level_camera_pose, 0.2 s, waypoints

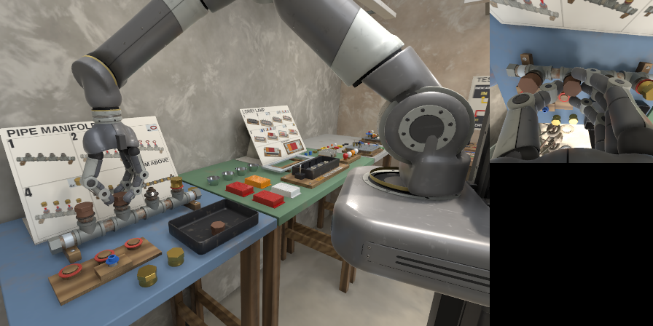R -312 239 579, 0 100 1, 66 0 75, 31, tips 0 -26 175, 30 9 173, 0 28 179, -30 7 173. Base. Camera 1199, 0 27 96, 100 1 0
R422560395500600501566500575031t500500500i500500500m500500500r500500500 B500500500

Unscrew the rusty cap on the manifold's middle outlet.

R422560395500600500526500597031t500502500m500501500r500501500
